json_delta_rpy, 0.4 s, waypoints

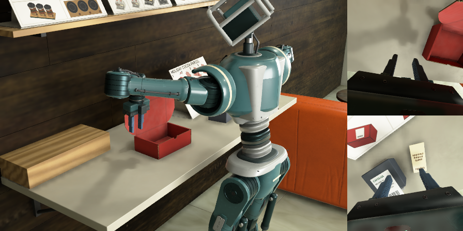R 471 -569 123, 20 -2 -98, -13 -99 -1, 73. L 407 236 183, 9 0 -100, 0 -100 0, 40. Base. Camera -780 1362 830, 62 -71 -34, -76 -65 -1

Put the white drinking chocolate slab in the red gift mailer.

{"right": {"position": {"x": 5.0, "y": -56.0, "z": -38.6}, "rotation": {"roll": -0.3, "pitch": -0.1, "yaw": -0.2}}, "left": {"position": {"x": 0.3, "y": 0.2, "z": -0.8}}, "base": {"forward": 0.1, "left": -0.3, "turn_left": 0.0}}
